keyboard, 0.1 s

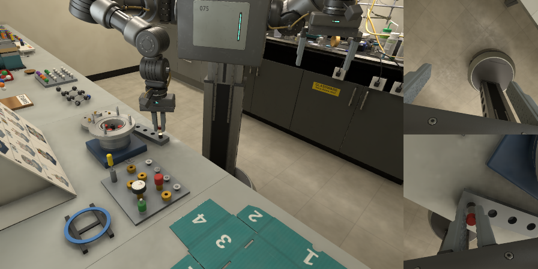R -135 454 758, 0 100 0, -100 0 4, 14. L 330 193 681, 0 100 0, -97 0 26, 110. Base. Camera 517, 1 53 85, 100 -3 0

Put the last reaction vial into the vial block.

R> a3 r21 x3
